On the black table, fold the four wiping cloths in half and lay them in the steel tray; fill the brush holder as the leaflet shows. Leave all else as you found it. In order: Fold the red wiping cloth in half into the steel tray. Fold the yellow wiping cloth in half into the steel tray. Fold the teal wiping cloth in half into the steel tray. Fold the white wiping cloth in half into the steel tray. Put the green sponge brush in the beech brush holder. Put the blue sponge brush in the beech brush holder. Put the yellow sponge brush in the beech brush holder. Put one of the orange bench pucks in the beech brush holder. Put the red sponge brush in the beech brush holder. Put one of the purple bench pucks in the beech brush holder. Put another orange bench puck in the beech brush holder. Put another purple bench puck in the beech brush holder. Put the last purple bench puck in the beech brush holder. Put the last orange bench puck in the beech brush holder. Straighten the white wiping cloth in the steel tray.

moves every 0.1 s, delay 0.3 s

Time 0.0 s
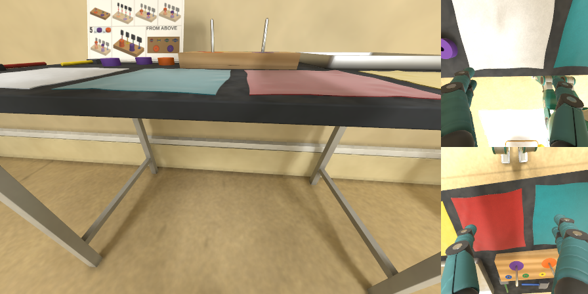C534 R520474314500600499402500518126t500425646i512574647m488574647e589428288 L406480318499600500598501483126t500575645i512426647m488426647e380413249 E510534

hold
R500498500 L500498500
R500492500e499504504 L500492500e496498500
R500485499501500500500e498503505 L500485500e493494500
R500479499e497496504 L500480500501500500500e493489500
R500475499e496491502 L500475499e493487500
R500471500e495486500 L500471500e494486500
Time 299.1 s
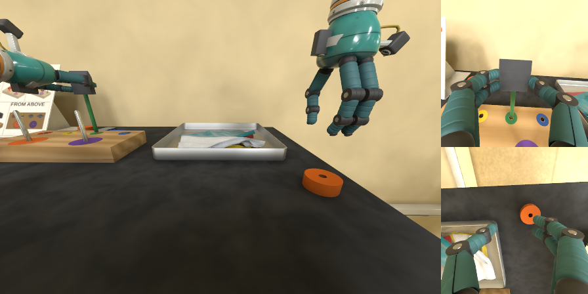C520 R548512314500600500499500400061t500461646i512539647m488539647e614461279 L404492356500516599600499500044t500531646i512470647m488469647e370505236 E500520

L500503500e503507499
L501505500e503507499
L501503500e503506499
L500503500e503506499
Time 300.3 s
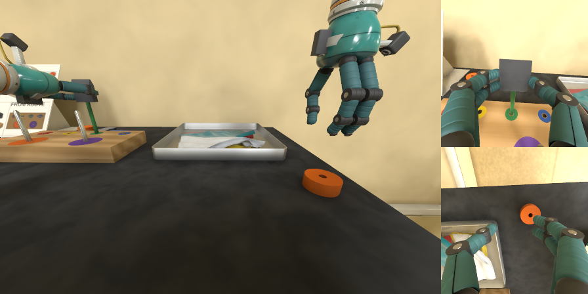C520 R548512314500600500499500400061t500461646i512539647m488539647e614461279 L404497356500515599600499500044t500531646i512470647m488469647e375514235 E500520

L500506500e505508498
L501505500e506508498
L501506500e506508498
L500500500e499499500
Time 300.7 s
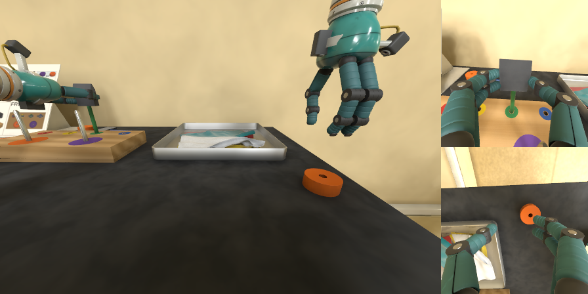C520 R548512314500600500499500400061t500461646i512539647m488539647e614461279 L404500356500515599600499501044t500531646i512470647m488469647e377518234 E500520

hold
hold
hold
hold
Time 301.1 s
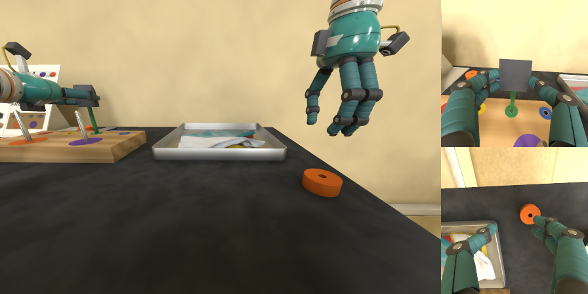C520 R548511316500600500499500400061t500461646i512539647m488539647e614461282 L404500357499515599600500501044t500531646i512470647m488469647e379519235 E500520

Li500514497m500515496
hold
L500502500
L500503500
L500505500
hold
L500506500
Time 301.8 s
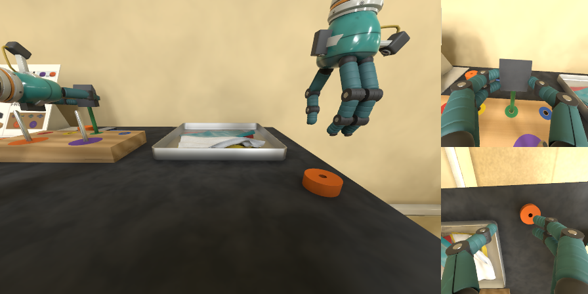C520 R548512314500600500499500400061t500461646i512539647m488539647e614461279 L404500356500515599600500501044t500531646i512470647m488469647e378519234 E500520

hold
hold
hold
hold
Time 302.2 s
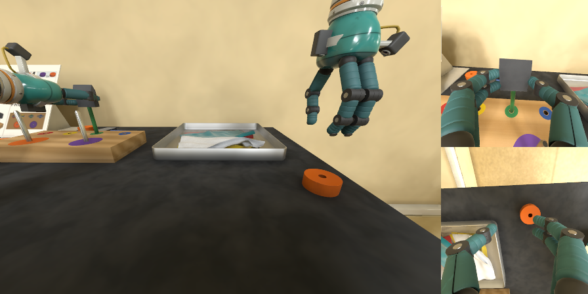C520 R548511316500600500499500400061t500461646i512539647m488539647e614461282 L404500357499514599600500501044t500531646i512470647m488469647e380520235 E500520

L500501501500500500500t500489497i500508498m500509498
L500503501499500500500t500498500i500501500m500502500
L500505501t500501500i500499500m500499500
Lt500502500i500498500m500498500
Lt500503500i500496500m500497500
Lt500506500i500494500m500494500
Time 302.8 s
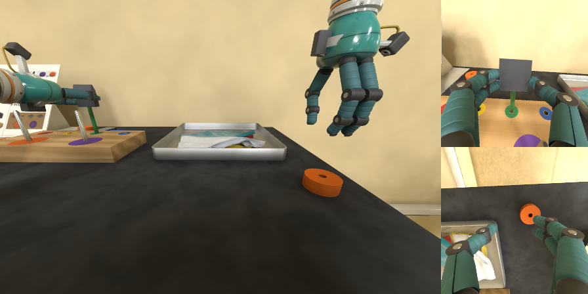C520 R548512314500600500499500400061t500461646i512539647m488539647e614461280 L404501356499515599600500501046t500532646i512469647m488469647e380521234 E500520

Lt500508500i500492500m500492500
R500500500 Li500494500m500494500
hold
hold
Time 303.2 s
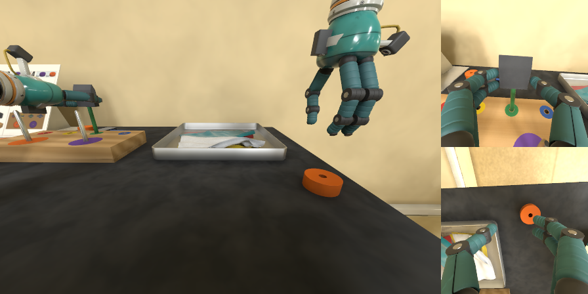C520 R548512314500600500499500400061t500461646i512539647m488539647e614461279 L404502356499515599600500501055t500537646i512464647m488465647e380521234 E500520

hold
hold
hold
hold
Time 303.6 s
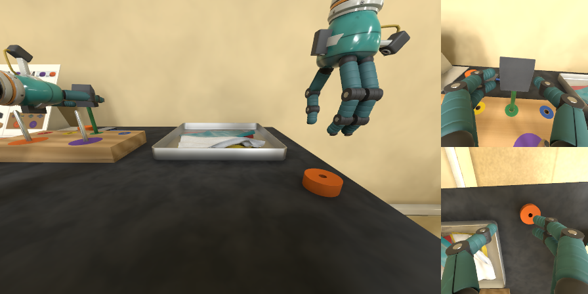C520 R548512314500600500499500400061t500461646i512539647m488539647e614461279 L404502356499515599600500501064t500542646i512460647m488460647e380521234 E500520

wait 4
L500498495t500502500i500498500m500498500
L500495489499500499500t500504500i500496500m500495500
L499491484498499498500t500506500i500494500m500494500
L498487482498497497500
L498484485496495495500
L499482488493492492500
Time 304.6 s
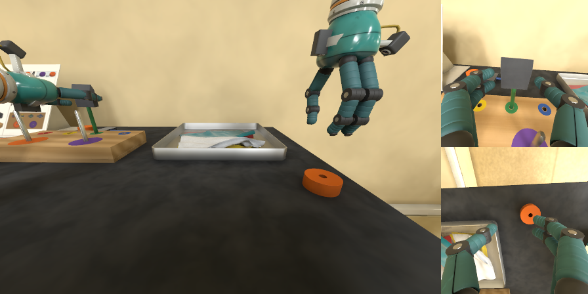C520 R548512314500600500499500400061t500461646i512539647m488539647e614461279 L404500353499516599600499501069t500544646i512458647m488458647e379521232 E500520

L499482491492491491500
L499484493492491490500
L499488495492490490500
L498491497491490490500
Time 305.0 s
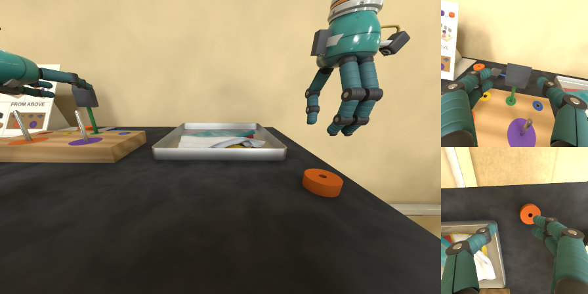C520 R548512314500600500499500400061t500461646i512539647m488539647e614461279 L403493346492524597599490510076t500548646i512454647m488454647e378519233 E500520

L499494498491490491500
L499496499492490491500
L499497499492491490500e503488522
L499497499491491490500e499482520
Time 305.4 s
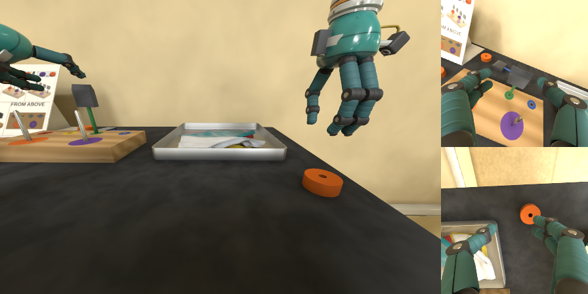C520 R548512314500600500499500400061t500461646i512539647m488539647e614461279 L402489344483538591594478527076t500548646i512454647m488454647e378515243 E500520

L499496499491490490500e496477519
L498496499492490490500e494475516
L498497499492491491500e495475514
L498496499491491491500e496476514
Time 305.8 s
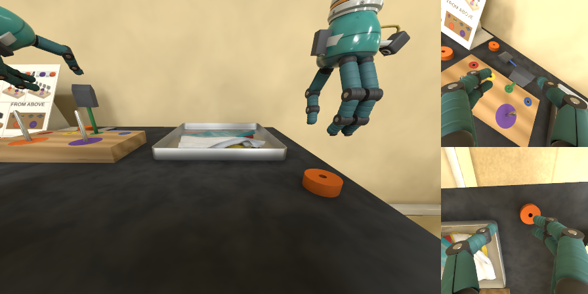C520 R548512314500600500499500400061t500461646i512539647m488539647e614461279 L401488343477552583585469543076t500548646i512454647m488454647e379510253 E500520

L498496499491490490500e497476513
L498497499492490490500e498477511
L498496499492490490500e498478510
L498497499491491490500e499479510
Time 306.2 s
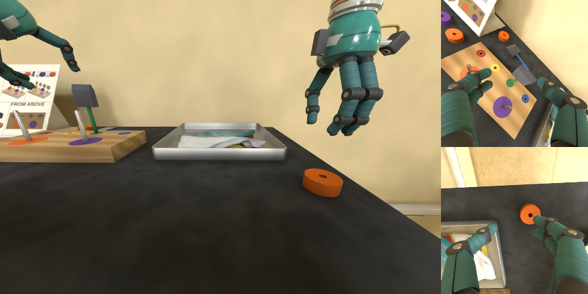C520 R548512314500600500499500400061t500461646i512539647m488539647e614461279 L400486342474567570570463561076t500548646i512454647m488454647e377496261 E500520

L498497500491491490500e500479509
L497496500492491491500e500480507
L498497499494492493500e500485505
L499498499496494495500
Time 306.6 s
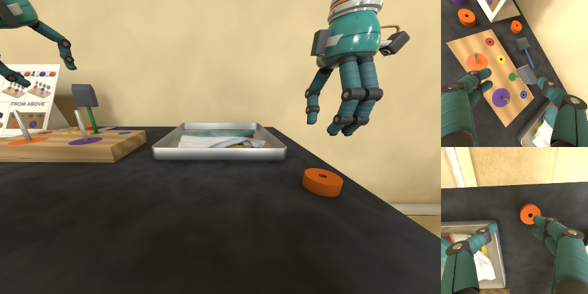C520 R548512314500600500499500400061t500461646i512539647m488539647e614461280 L399485342476577558556462574076t500548646i512454647m488454647e377489264 E500520

L499499500498497497500
hold
hold
hold
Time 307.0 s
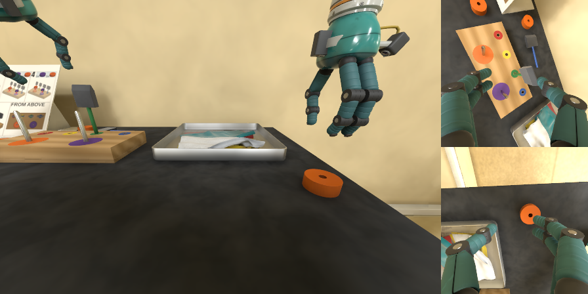C520 R548512314500600500499500400061t500461646i512539647m488539647e614461279 L399484341478584549544463582076t500548646i512454647m488454647e377483267 E500520

hold
B500503499
B499507497
B499510495
B499513494
B499516493
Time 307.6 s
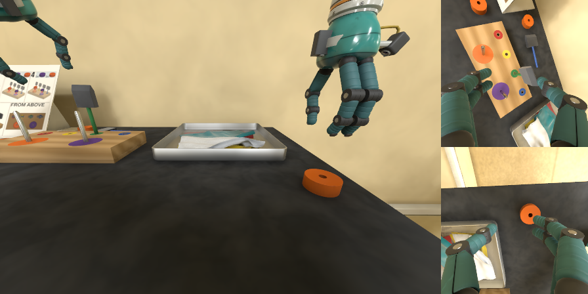C520 R548512314499600500499500400061t500461646i512539647m488539647e613461279 L398484341478584549544463582076t500548646i512454647m488454647e377483267 E500520

B499519492
B499521491
B498524489
B498527488
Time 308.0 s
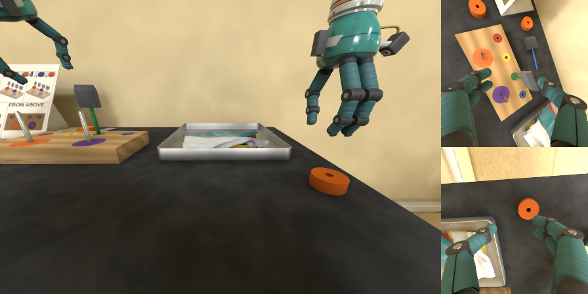C520 R544510316499600500498500400061t500461646i512539647m488539647e609460281 L395483345479584550544463582076t500548646i512454647m488454647e372482271 E500520

B498529487
B498531486
B498533485
B498535485
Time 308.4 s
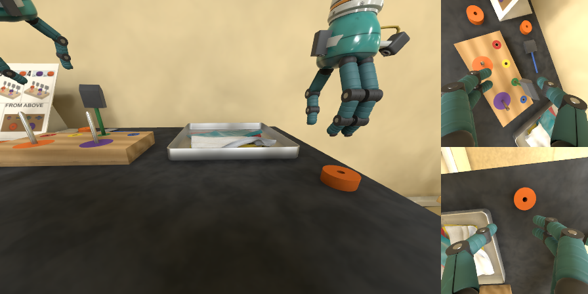C519 R546511315499600500498500400061t500461646i512539647m488539647e612461280 L397484344479584550544463582076t500548646i512454647m488454647e376483270 E500520

B497536484
B497537483
B498538483
B498539483
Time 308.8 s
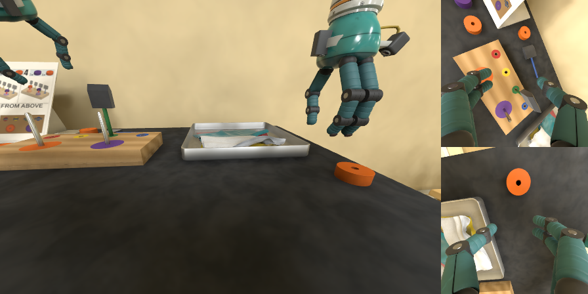C521 R546513315499600500498500400061t500461646i512539647m488539647e612462281 L396485344478584549544463582076t500548646i512454647m488454647e376484269 E500520

B498539483
B497538483
B497538483
B498538483
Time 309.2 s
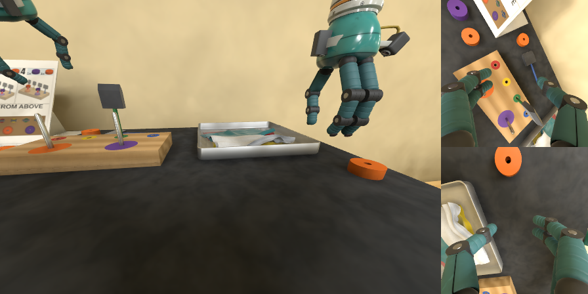C520 R544513315500600500498500400061t500461646i512539647m488539647e609462280 L394485343478584549544463582076t500548646i512454647m488454647e372484269 E500520

L500500500 B498537483
B498536484
B498534485
B498532486
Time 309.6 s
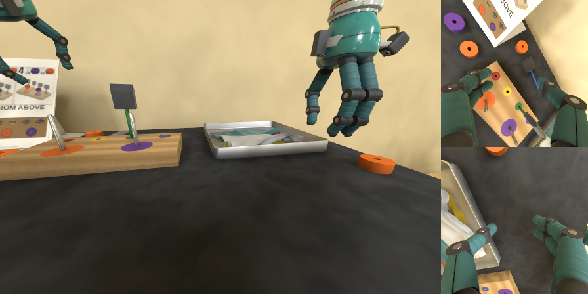C521 R544515316500600500498500400061t500461646i512539647m488539647e609464281 L394487345479584549544463582076t500548646i512454647m488454647e372486271 E500520

B497531486
B498529487
B498527488
B498524489
